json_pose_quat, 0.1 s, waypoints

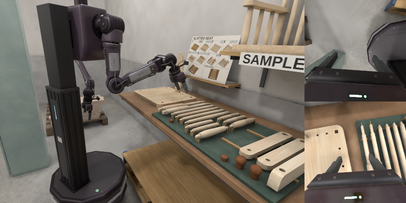R 406 -486 889, 35 -28 -89, -50 -86 7, 84. L 188 269 574, -1 23 -97, -29 -93 -22, 110. Base. Camera -567 -951 1162, 77 55 -32, 59 -80 3
{"right": {"position": [0.406, -0.486, 0.889], "rotation": [0.092, 0.942, -0.245, 0.212], "gripper": 0.084}, "left": {"position": [0.188, 0.269, 0.574], "rotation": [0.113, -0.983, 0.146, 0.020], "gripper": 0.110}, "base": [0.000, 0.000, 0.000]}

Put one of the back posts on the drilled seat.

{"right": {"position": [0.392, -0.503, 0.876], "rotation": [0.075, 0.952, -0.239, 0.178]}, "left": {"rotation": [0.112, -0.983, 0.143, 0.019]}, "base": [0.000, -0.001, 0.000]}
